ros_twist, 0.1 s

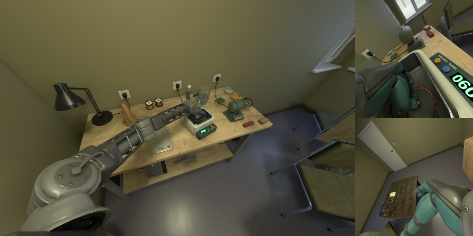R 391 -458 526, 86 -6 -50, -27 -89 -37, 96, tips 15 -12 123, 21 106 124, 4 106 125, -13 107 122. L 698 503 56, 0 0 -100, -100 -3 0, 10, tips 18 -29 107, 18 -64 108, 6 -44 73, -10 -40 65. Base. Head 57 47. Camera 204 67 761, 37 57 -73, 84 -55 0

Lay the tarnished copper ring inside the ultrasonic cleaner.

right_twist: {linear: {x: 0.000, y: 0.000, z: 0.000}, angular: {x: 0.00, y: 0.00, z: 0.00}}
right_gripper: {position: 0.096}
right_thumb: {thumb_x: 0.000, thumb_y: 0.000, thumb_z: 0.000}
right_index: {index_x: 0.000, index_y: 0.000, index_z: 0.000}
right_middle: {middle_x: 0.000, middle_y: 0.000, middle_z: 0.000}
right_ring: {ring_x: 0.000, ring_y: 0.000, ring_z: 0.000}
left_twist: {linear: {x: -0.007, y: -0.002, z: 0.120}, angular: {x: 0.00, y: 0.00, z: 0.00}}
left_gripper: {position: 0.009}
left_thumb: {thumb_x: 0.000, thumb_y: 0.000, thumb_z: 0.000}
left_index: {index_x: 0.000, index_y: 0.000, index_z: 0.000}
left_middle: {middle_x: 0.000, middle_y: 0.000, middle_z: 0.000}
left_ring: {ring_x: 0.000, ring_y: 0.000, ring_z: 0.000}
cmd_vel: {linear: {x: 0.000, y: 0.000}, angular: {z: 0.00}}
head: {pan: 0.00, tilt: 0.00}
